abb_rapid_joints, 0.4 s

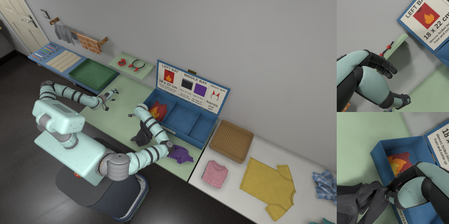R joints 52 34 -55 104 81 -104 77, 429 -60 231, -26 -12 -96, 87 40 -28, 0, tips 14 39 102, 18 50 106, 3 44 104. L joints 56 70 -81 130 151 83 -102, 471 220 292, 51 0 -86, -86 0 -51, 43, tips 13 -11 104, 18 -67 105, 4 -68 105. Torso joints 404. Base. Camera -82 -565 1385, 48 28 -83, 51 -86 1
T_ROB_R: MoveAbsJ [52.3,33.5,-54.5,104.0,80.6,-103.9,76.5], vmax, fine, tool0;
T_ROB_R: g_MoveTo 0.0;
T_ROB_R: Set_thumb [14.0,39.2,101.9];
T_ROB_R: Set_index [18.1,49.7,105.9];
T_ROB_R: Set_middle [3.0,43.9,103.7];
T_ROB_L: MoveAbsJ [56.3,70.4,-81.0,130.2,150.9,83.0,-102.3], vmax, fine, tool0;
T_ROB_L: g_MoveTo 43.4;
T_ROB_L: Set_thumb [12.7,-11.3,104.5];
T_ROB_L: Set_index [17.5,-67.2,105.2];
T_ROB_L: Set_middle [3.6,-67.5,105.0];
Set_torso [404.2];
Set_base [0.0,0.0,0.0];

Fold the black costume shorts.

T_ROB_R: MoveAbsJ [53.2,34.2,-57.2,102.6,79.8,-100.1,75.5], vmax, fine, tool0;
T_ROB_R: Set_thumb [17.0,62.0,88.7];
T_ROB_R: Set_index [16.3,26.5,94.7];
T_ROB_R: Set_middle [3.9,36.9,100.2];
T_ROB_L: MoveAbsJ [53.7,69.3,-79.4,128.8,150.6,81.9,-102.5], vmax, fine, tool0;
T_ROB_L: g_MoveTo 43.3;
T_ROB_L: Set_thumb [12.6,-11.0,104.5];
T_ROB_L: Set_index [17.5,-67.4,105.2];
T_ROB_L: Set_middle [3.6,-67.3,104.7];
Set_torso [423.9];
Set_base [0.0,0.1,0.0];
